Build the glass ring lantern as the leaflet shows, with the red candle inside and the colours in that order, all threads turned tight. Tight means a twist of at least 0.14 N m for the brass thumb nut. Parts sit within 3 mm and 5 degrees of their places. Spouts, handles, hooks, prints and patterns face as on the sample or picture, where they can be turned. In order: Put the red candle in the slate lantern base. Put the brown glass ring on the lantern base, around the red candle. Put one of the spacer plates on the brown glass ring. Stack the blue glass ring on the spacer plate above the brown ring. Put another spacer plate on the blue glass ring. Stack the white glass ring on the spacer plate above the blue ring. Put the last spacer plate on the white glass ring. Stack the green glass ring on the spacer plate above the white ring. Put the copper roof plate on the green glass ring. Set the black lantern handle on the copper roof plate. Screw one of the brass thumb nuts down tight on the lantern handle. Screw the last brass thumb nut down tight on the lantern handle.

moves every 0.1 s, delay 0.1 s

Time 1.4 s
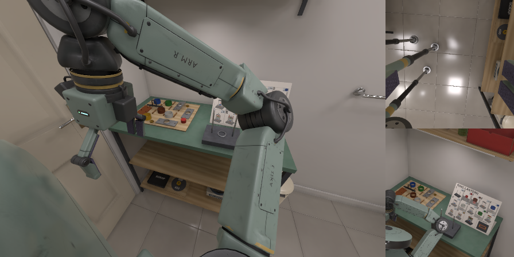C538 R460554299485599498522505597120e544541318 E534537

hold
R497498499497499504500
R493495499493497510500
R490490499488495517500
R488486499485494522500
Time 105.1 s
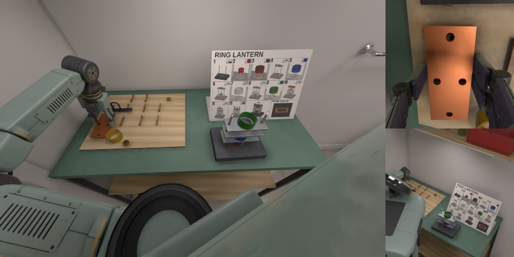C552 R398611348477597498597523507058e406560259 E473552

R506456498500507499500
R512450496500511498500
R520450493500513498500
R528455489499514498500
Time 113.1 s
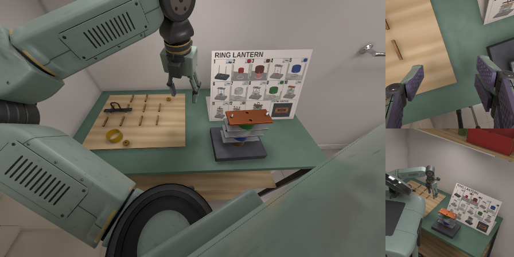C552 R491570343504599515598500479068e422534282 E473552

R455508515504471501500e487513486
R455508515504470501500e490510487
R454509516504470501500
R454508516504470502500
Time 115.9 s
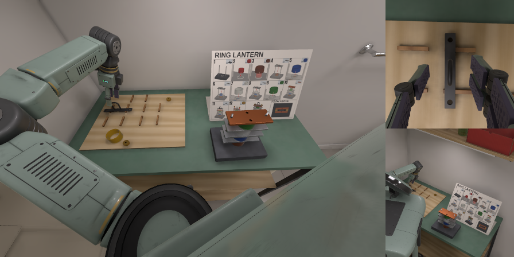C552 R405599370463593497493501600049e417545283 E473552

R500513500
hold
R500502500
hold
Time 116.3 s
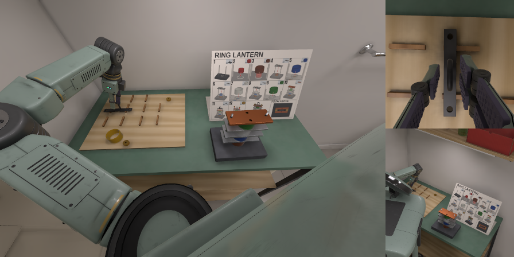C552 R405604371463593497493500600027e415548283 E473552

hold
hold
hold
hold
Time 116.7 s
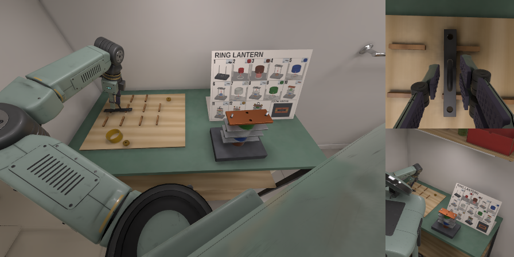C552 R405604370463593497493500600027e415548283 E473552

R500501500
hold
hold
hold
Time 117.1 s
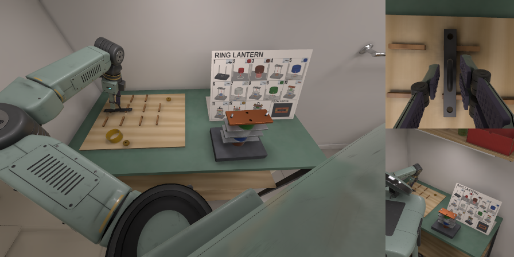C552 R405605370463593497493500600027e415549283 E473552

R500500500500500500474
hold
hold
hold
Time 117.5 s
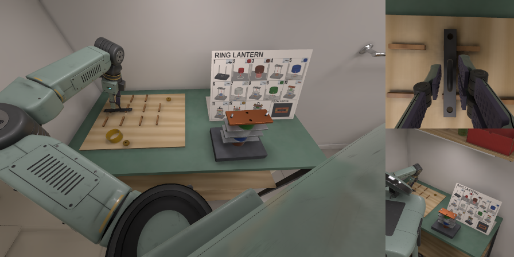C552 R405605371463593497493500600019e415549283 E473552

hold
hold
hold
hold
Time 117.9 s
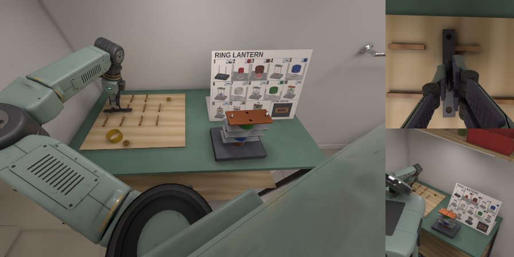C552 R405605371463593497493500600006e415549283 E473552

R502495499500501500500
R505485497500502500500
R513475492500508500500
R524468486500517500500
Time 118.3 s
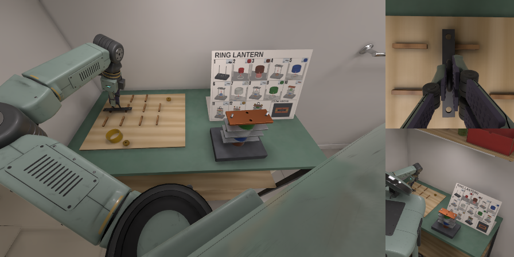C552 R407601370463593498496500600006e415547282 E473552

R533467481500524500500
R538468478499528500500
R540470477499531499500e495491469
R541472476499532499500e494496471
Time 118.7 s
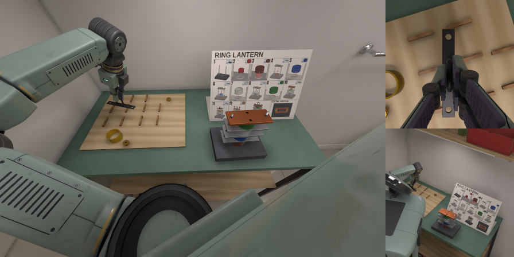C552 R419589363463592510526500597006e414540271 E473552

R541474476499531499500
R541475476499531500500
R542474476499531499500
R541474476499531499500
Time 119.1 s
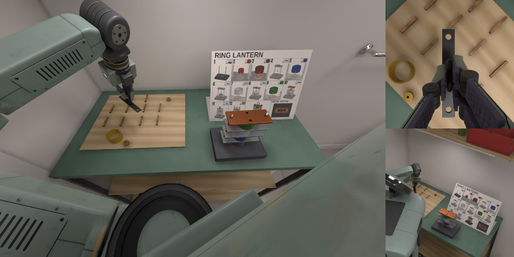C552 R438576352472592526570501571006e412538259 E473552

R542474476499532499500
R543475477500532500500
R545477478500532499500e497509503
R546479479499531499500e498509511
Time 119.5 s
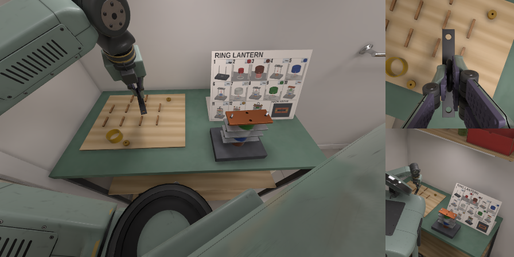C552 R456565342487592536594501533006e411540254 E473552

R549481481499532499500
R551484483499532499500
R552488485499531500500
R553491487500531500500
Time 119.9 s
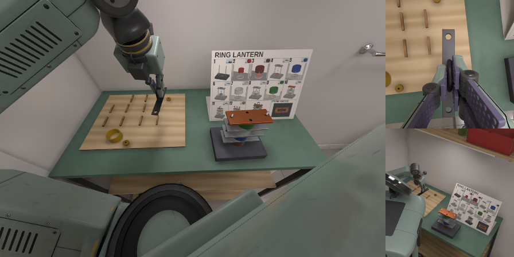C552 R477558334504593537599501488006e411542260 E473552

R555494489500532499500
R554496490499532499500
R556498491499533499500
R556499492500532499500
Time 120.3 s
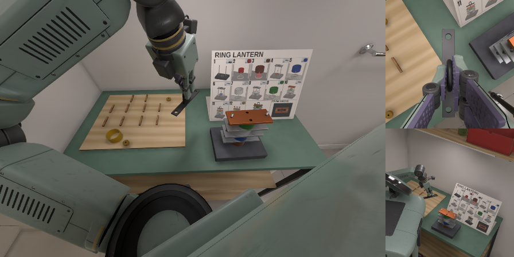C552 R497556330518593532586501450006e415542274 E473552

R555500493500531499500e524503548
R555500493500531499500e529502549
R555500492500532499500e533502548
R554501492500531499500
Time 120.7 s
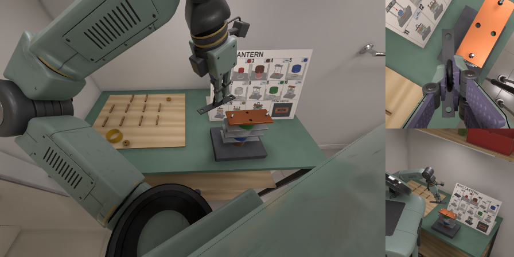C552 R523556326532593519549501413006e425542294 E473552

R550503493500527499500
R546505494500523500500
R533506495500516500500
R519506497500509499500
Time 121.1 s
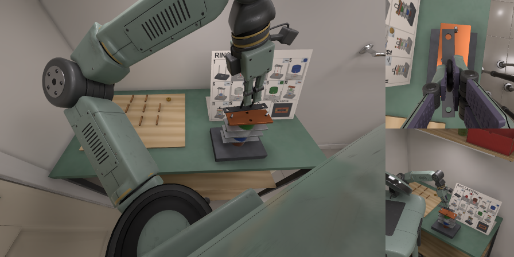C552 R544557323536593505514500401006e440542311 E473552

R508505499
hold
R500500500500500500500
R499500500
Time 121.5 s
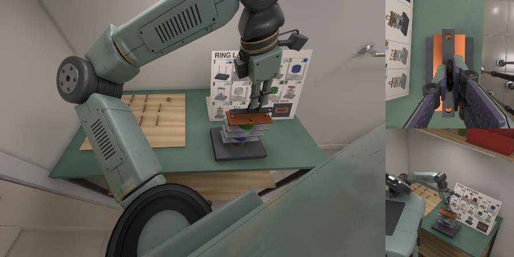C552 R547559323537593503509500400006e444543315 E473552

hold
hold
hold
R500500500
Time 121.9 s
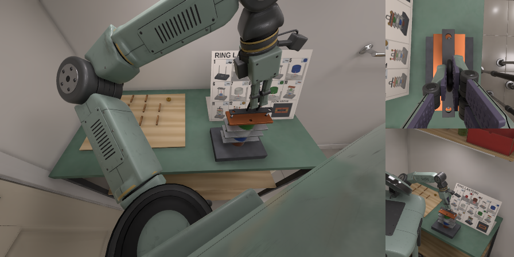C552 R547559323537593503509500400006e443543315 E473552

R500502501499501500500
R500502501498501500500
R500502500498500500500
R500502500498500500500
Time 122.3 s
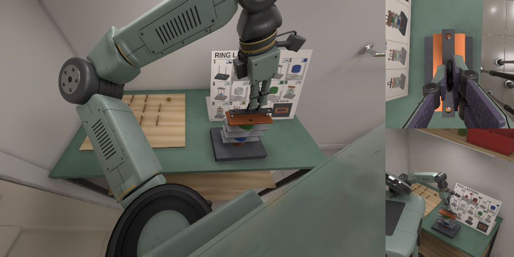C552 R547560323537593501508498400006e444544315 E473552

R500502500
R499503500
R499505500499500500500
R500505500
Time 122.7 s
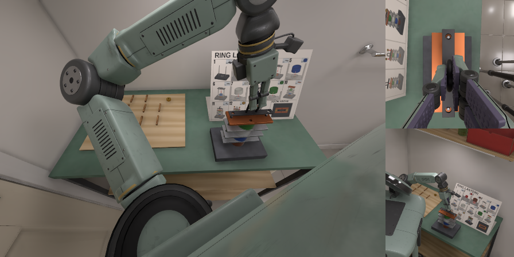C552 R547561323537593500508497400006e443545315 E473552

R500505500
R500505500
R500505500
R500505500
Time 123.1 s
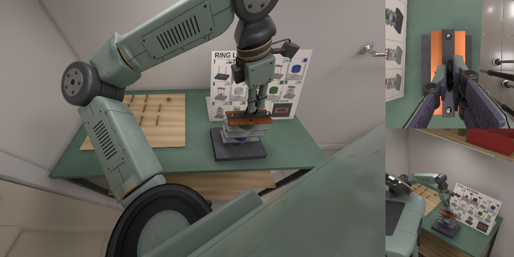C552 R547564323537593499508496400006e443546316 E473552

R500504500
R500502500
hold
hold
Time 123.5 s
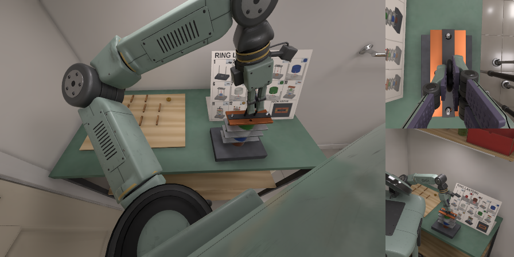C552 R547565323538593499508496400006e442547316 E473552

R500501500500500500516
hold
hold
hold
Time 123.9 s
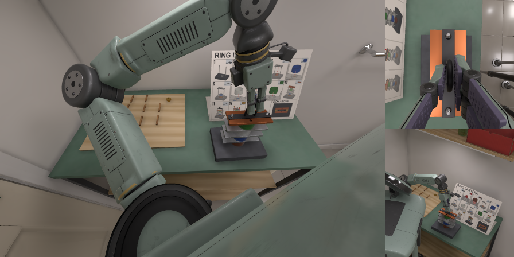C552 R547565323538592499508496400011e442547316 E473552

hold
hold
R500495500
R500484500
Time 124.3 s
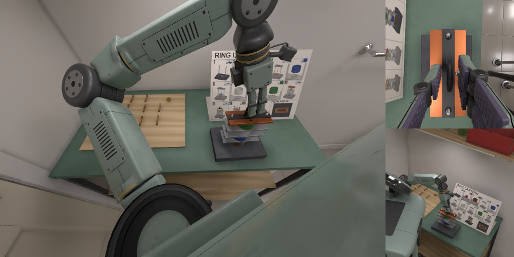C552 R547565323538593499508496400022e442547316 E473552

R493473502500498501500
R482465505500496501500
R469469508500492502500
R457481512500488503500
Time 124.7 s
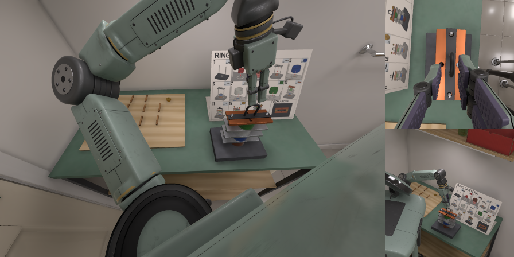C552 R542553324537593501512496401022e442542313 E473552

R450493513500486504500
R447498514499486504500e472507476
R447500514499486505500e475508477
R447501515499485505500
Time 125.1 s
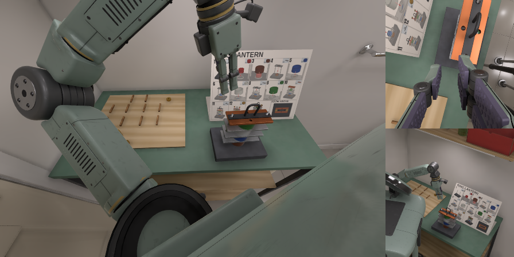C552 R524550329532594506529496404022e432542303 E473552

R447501514499485504500e476497466
R446501513499485504500e477491460
R447501509498486505500e481495465
R446502505498486505500e483494462
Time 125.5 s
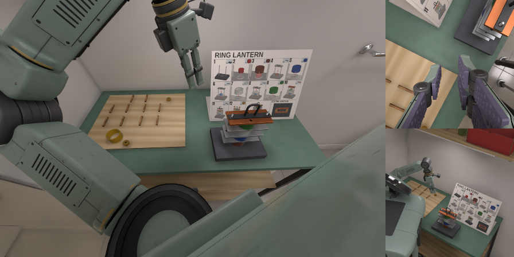C552 R498550335524596511551497414022e422542290 E473552

R445504500498485504500e483493455
R447505493498485504500e485497457
R448507489498486504500e487497455
R448507487498486504500e491494452
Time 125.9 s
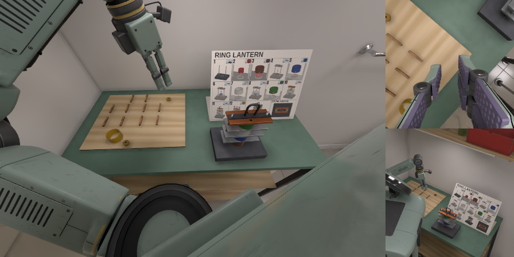C552 R475552334516598512569498427022e415540272 E473552

R448507485497486504500e493497457
R449507485497486503500e494502463
R448508486497485503500e499495459
R449508485497485503500e502494462
